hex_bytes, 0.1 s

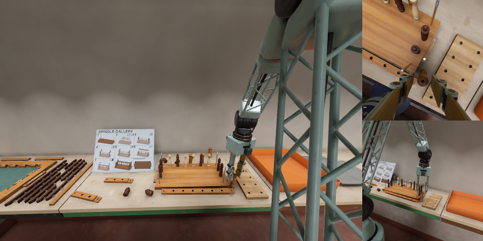R 312 534 555, 0 100 0, 93 0 36, 50. Base. Head -21 20. Camera 1482, 0 34 94, 100 0 0

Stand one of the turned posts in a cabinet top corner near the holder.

80080280D800800800F1D800800800800800
